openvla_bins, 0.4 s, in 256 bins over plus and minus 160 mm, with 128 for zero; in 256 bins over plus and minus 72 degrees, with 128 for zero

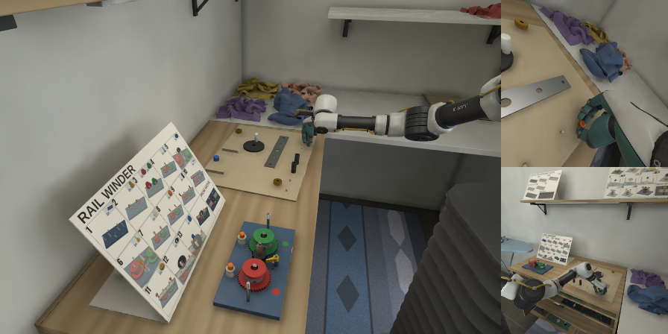R 237 -104 1310, 0 84 54, -13 -54 83, 11, tips 15 34 124, 24 60 125, 6 60 125, -10 40 66, -22 39 59. Base. Camera 642, 0 -84 -54

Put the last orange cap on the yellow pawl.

128 127 128 128 128 128 1 129 136 125 127 123 126 128 124 126 128 128 126 129 128 125 128 128 128
